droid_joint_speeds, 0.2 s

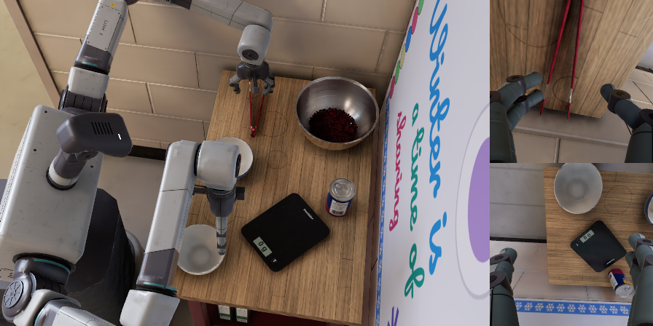R joints 153 31 -84 108 126 -102 -7, 561 -57 303, 0 0 -100, 0 100 0, 126, tips 0 -75 146, 12 74 147, -12 74 147. L joints 9 120 8 98 -71 77 -160, 599 476 86, -2 14 -99, -99 -12 1, 68, tips 0 43 145, 12 -42 146, -12 -42 146. Torso joints 23. Camera 644 -617 1474, -3 51 -86, 100 5 -1

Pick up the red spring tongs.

[0.00, 0.00, 0.00, 0.00, 0.00, 0.00, 0.00, 0.00, 0.000, 0.000, 0.000, 0.000, 0.000, 0.000, 0.000, 0.000, 0.000, -0.17, 0.02, 0.05, -0.04, -0.07, -0.12, -0.23, 0.46, 0.000, 0.000, 0.000, 0.000, 0.000, 0.000, 0.000, 0.000, 0.000, 0.000]
